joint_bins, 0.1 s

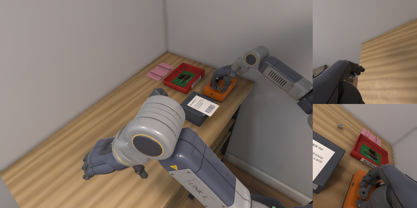R joints 5 -12 35 114 11 -68 -6, 332 -413 73, -1 1 -100, 85 -53 -1, 24, tips 15 27 125, 24 67 126, 6 65 125, -10 41 60, -21 39 55. L joints -4 42 -3 99 -2 -104 6, 553 154 277, 0 0 -100, -100 0 0, 96, tips 15 12 123, 21 -106 124, 4 -106 125, -13 -107 122, -28 -104 102. Torso joints 699. Base. Camera 377 324 697, 25 -66 -71, -96 -27 -9

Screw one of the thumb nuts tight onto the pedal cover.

130 141 144 120 149 107 77 67 128 128 128 128 128 128 128 128 128 128 128 128 128 128 128 128 128 128 128 128 128 128 255 128 128 128 128 128 128 128 128 128 128 128 128 128 128 128 128 128 128 128
